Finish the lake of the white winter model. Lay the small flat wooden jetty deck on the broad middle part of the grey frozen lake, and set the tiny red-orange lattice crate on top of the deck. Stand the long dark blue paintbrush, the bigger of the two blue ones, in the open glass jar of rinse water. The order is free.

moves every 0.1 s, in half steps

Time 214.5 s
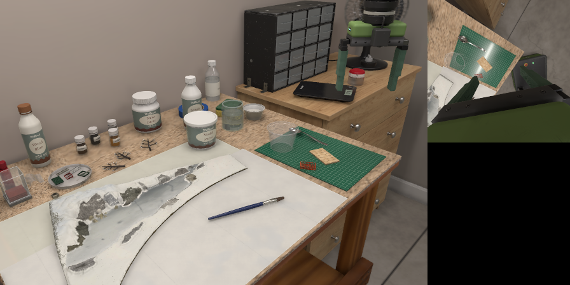C528 R585572450500600500600500493110e601505430

hold
R500504500
R500512500e500512500
R500526500e500526500
R500542500e500540500
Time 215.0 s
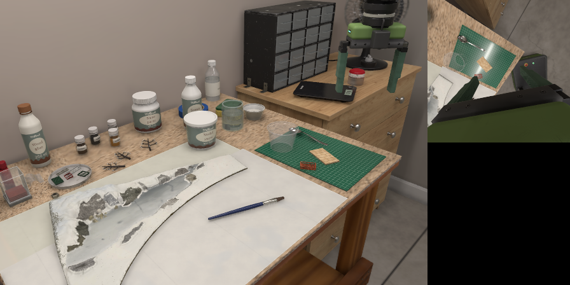C528 R585573450500600500600500493110e601506430

R500556500e500550500
R500568500e500556500
R500568500e500556500
R500568500e500556500
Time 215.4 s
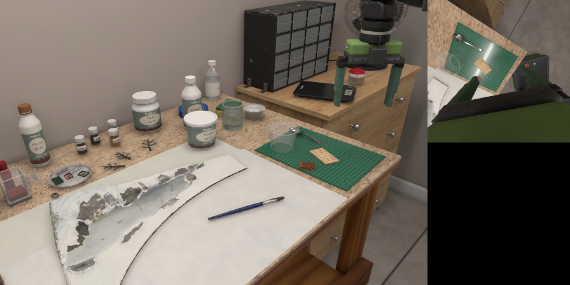C528 R585582450500600500600500493110e601516430

R500570500e500556500
R500568500e500556500
R500570500e500556500
R500568500e500556500
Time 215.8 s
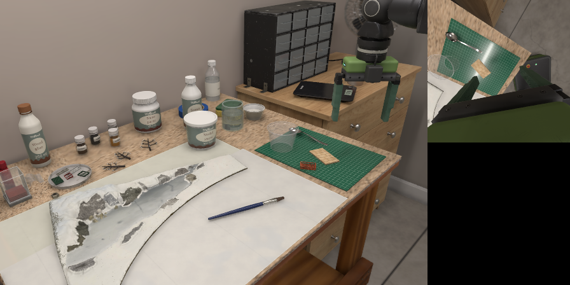C528 R585593450500600500600500493110e601526430

R499568501e500556500
R499568501e500556500
R500568500e500556500
R500568500e500556500
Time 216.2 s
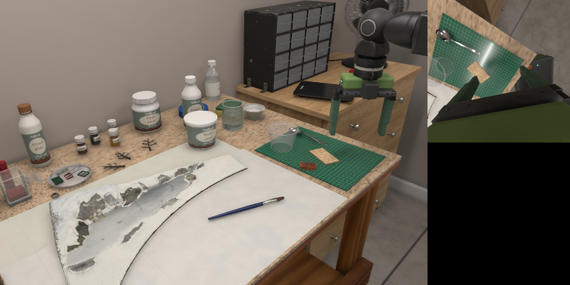C528 R585603450500600500600500493110e601536430

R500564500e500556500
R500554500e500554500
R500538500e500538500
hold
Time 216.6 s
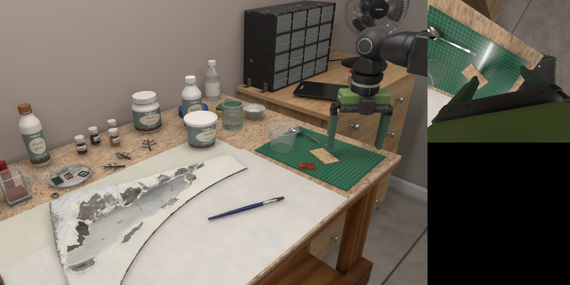C528 R585611450500600500600500493110e601545430

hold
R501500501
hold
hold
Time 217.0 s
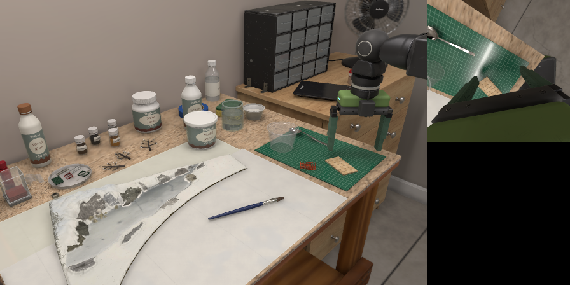C528 R585613450500600500600500493110e601546430

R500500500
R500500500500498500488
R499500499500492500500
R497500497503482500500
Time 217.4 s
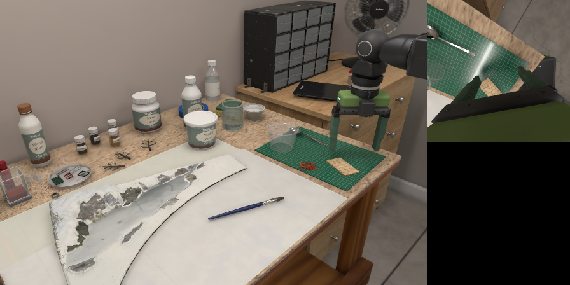C528 R585613450500600500600500495098e601546430

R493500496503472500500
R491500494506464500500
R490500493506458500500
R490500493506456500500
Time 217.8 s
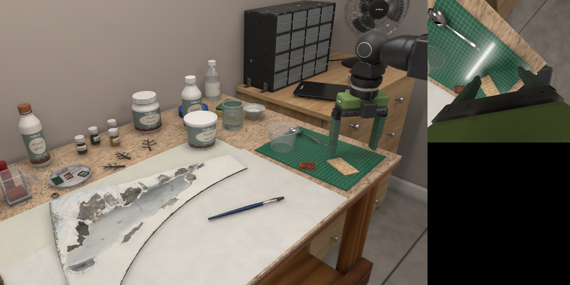C528 R584613449500600502599500511098e600546428

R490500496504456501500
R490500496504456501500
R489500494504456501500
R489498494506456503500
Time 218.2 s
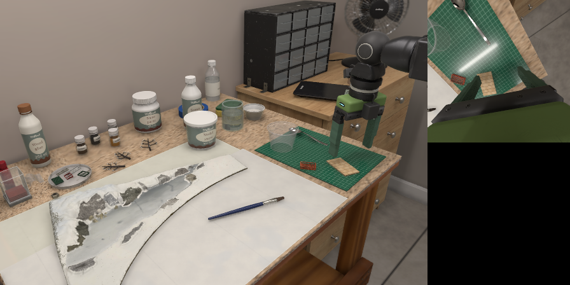C528 R582613448498600505592500540098e600546425

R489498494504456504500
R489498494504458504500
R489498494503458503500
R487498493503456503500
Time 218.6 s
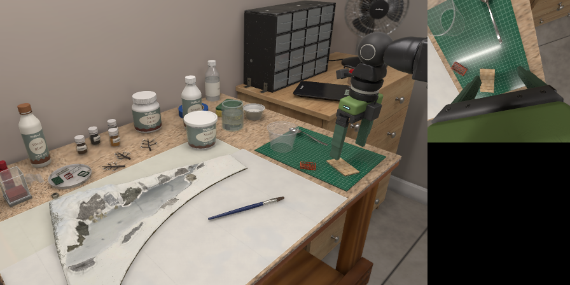C528 R580612447494600507578500563098e600546423

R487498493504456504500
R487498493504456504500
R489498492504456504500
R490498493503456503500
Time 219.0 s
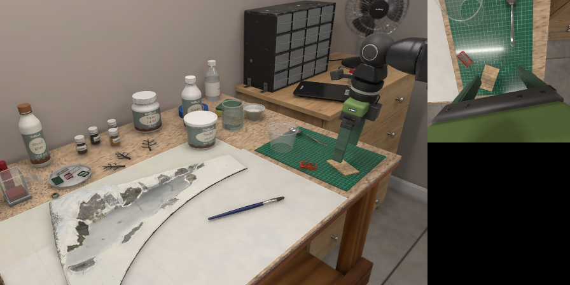C528 R577612445490599507558500581098e601546422

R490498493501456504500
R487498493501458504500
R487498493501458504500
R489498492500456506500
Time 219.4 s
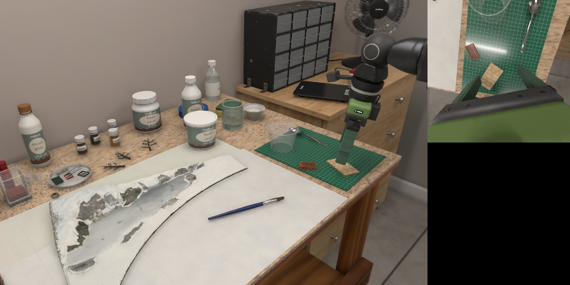C528 R575612444486599505535500594098e601546422

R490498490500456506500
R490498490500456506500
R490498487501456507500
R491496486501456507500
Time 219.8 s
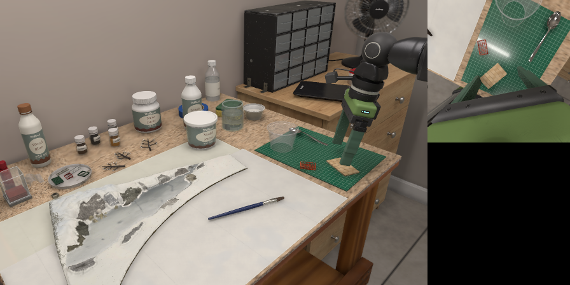C528 R574612443482598502512500599098e602546423

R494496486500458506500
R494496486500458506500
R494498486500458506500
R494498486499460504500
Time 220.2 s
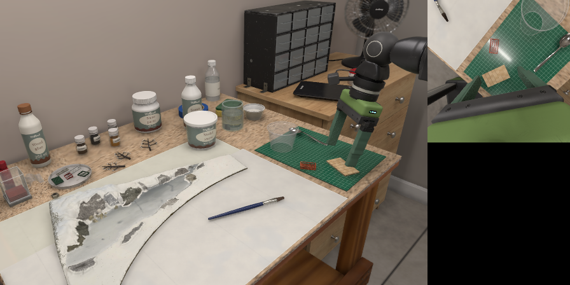C528 R572611440478598497483500599098e603546423

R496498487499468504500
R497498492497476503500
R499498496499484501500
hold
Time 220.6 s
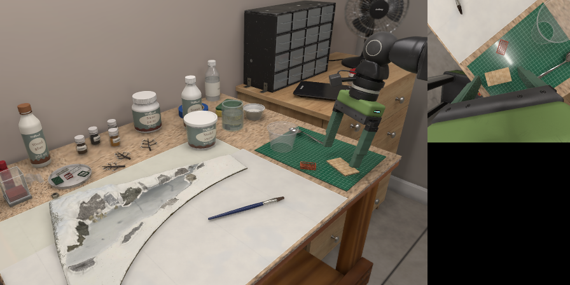C528 R572611438478597492467500594098e603546424

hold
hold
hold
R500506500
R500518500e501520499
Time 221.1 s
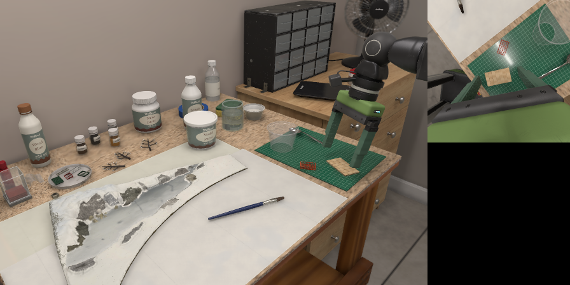C528 R572611438478597491465500594098e603546424

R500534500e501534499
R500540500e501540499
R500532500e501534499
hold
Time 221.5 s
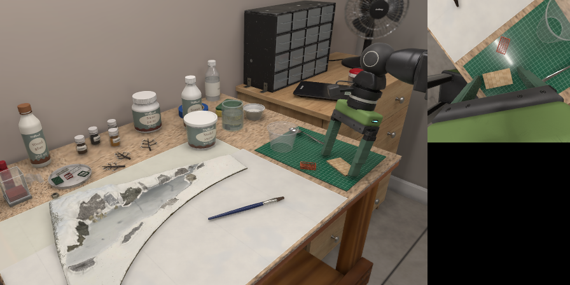C528 R572617438478597491465500594098e603552424

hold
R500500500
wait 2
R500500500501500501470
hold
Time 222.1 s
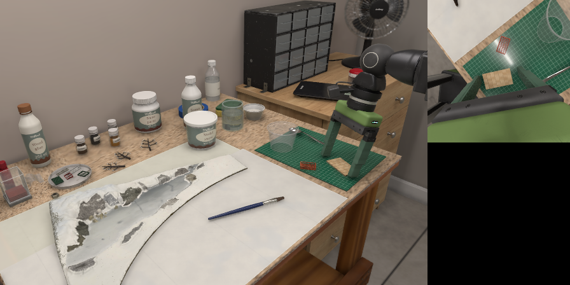C528 R572617438478597492465500594098e603552424

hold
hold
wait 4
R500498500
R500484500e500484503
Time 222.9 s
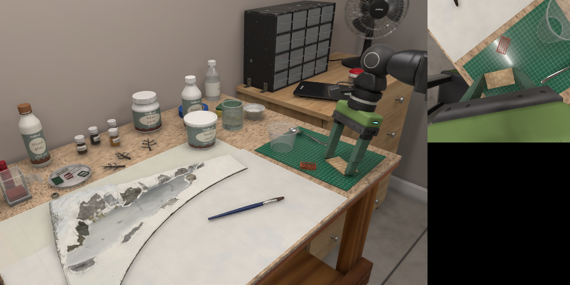C528 R572617438477597492465500594074e603552424

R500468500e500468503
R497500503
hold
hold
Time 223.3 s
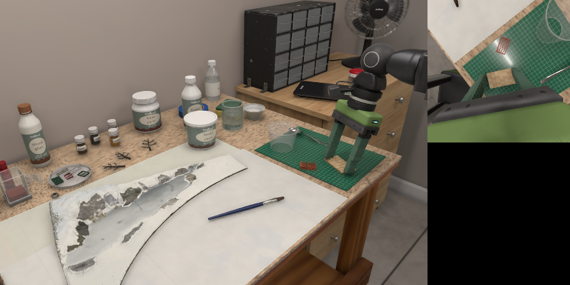C528 R572617438477597492465500594068e603552424

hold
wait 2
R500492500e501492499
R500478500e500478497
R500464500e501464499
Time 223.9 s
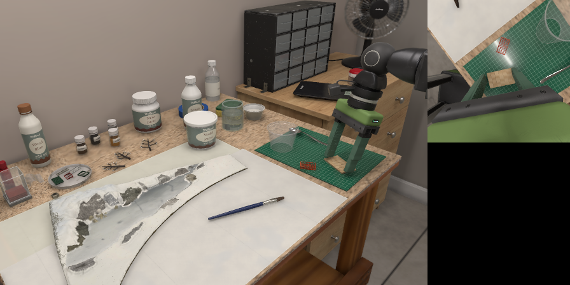C528 R572616438477597492465500594068e603551424

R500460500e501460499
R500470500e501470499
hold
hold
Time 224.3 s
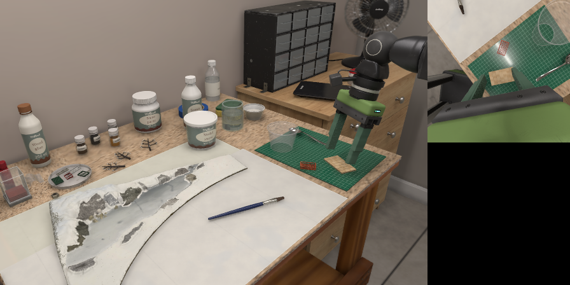C528 R572610438477597492465500594068e603545424

hold
R501500501500500500530
R500498503500500503500
R501496504499500504500
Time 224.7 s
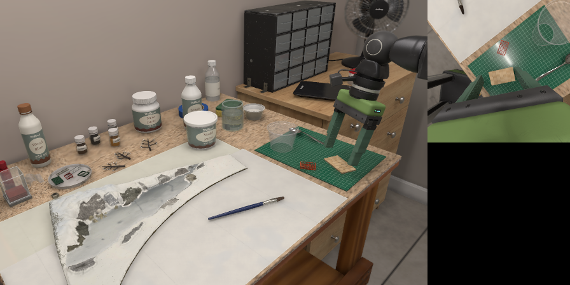C528 R572610438477597492465499594084e603545424

R501496507497500506500
R500494508496500507500
hold
R500496503499500504500
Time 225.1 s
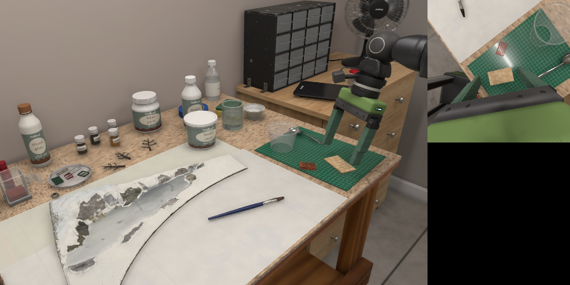C528 R572610439473596490465500594098e605545426

hold
hold
hold
R499500501
R500510500e500510500
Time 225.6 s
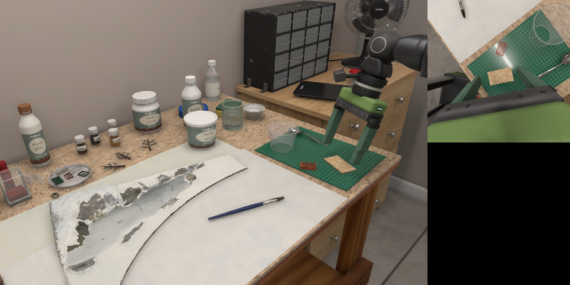C528 R572609439472596490465500594098e606545426

R500524500e500524500
R500538500e500538500
R500538500e500540500
R500528500e500528500
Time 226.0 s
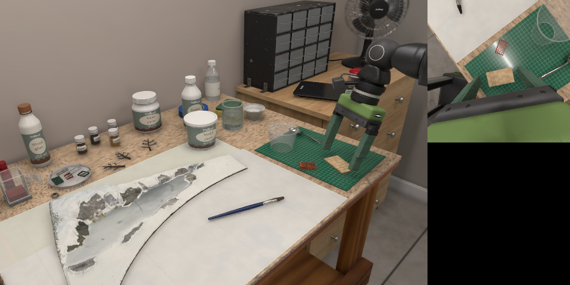C528 R572615439472596490465500594098e606550426

R500512500
hold
hold
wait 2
R500502500
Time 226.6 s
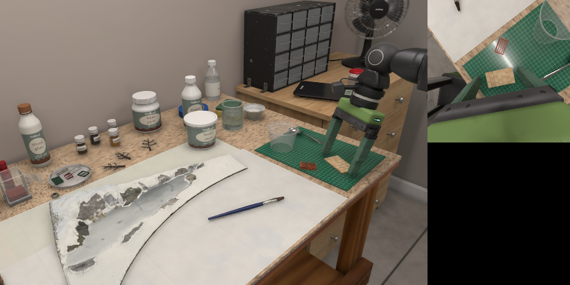C528 R572616439472596490465500594098e606552426

hold
R500506500
R500508500
R501510501
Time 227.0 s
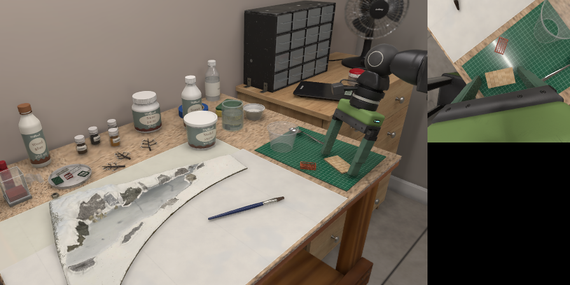C528 R572617439472596490465500594098e606553426

R500510503
R499510501
R500512500
R500500500e500498497
